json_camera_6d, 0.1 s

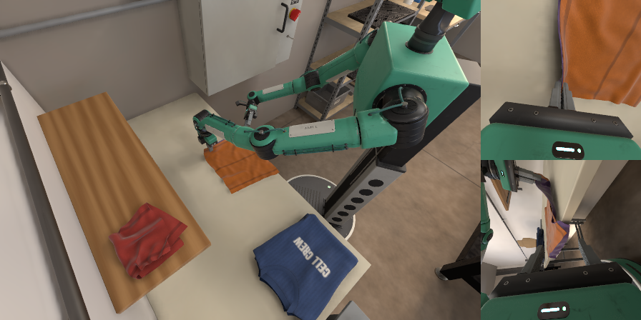R 39 -203 1360, -23 91 -36, -26 30 92, 70. L -160 -61 1198, 5 60 80, 62 61 -49, 3. Base. Camera 1776, 5 -58 -81
{"right": {"position": [0.039, -0.203, 1.360], "rotation": [-0.939, -0.300, -0.166, -0.257, 0.297, 0.919], "gripper": 0.070}, "left": {"position": [-0.160, -0.061, 1.198], "rotation": [0.781, -0.523, 0.342, 0.623, 0.607, -0.493], "gripper": 0.003}, "base": [0.000, 0.000, 0.000]}

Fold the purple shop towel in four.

{"right": {"position": [0.033, -0.185, 1.372], "rotation": [-0.942, -0.318, -0.107, -0.225, 0.365, 0.903], "gripper": 0.070}, "left": {"position": [-0.160, -0.060, 1.198], "rotation": [0.781, -0.523, 0.342, 0.623, 0.607, -0.494], "gripper": 0.000}, "base": [0.000, 0.000, 0.000]}
